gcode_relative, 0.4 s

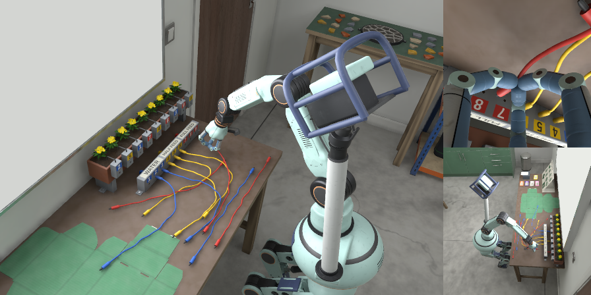R 521 -155 46, 31 1 -95, -4 100 0, 0, tips 0 -8 134, 6 6 133, -6 5 132. Base. Camera -55 1090 1228, 29 -70 -65, -89 -44 8

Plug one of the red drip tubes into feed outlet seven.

G91 G1 X34.0 Y21.6 Z-13.8 A0.2 B-0.5 C4.3 S3.8
M100 (index) 1.0 0.1 1.1
M100 (middle) -1.0 0.1 1.1
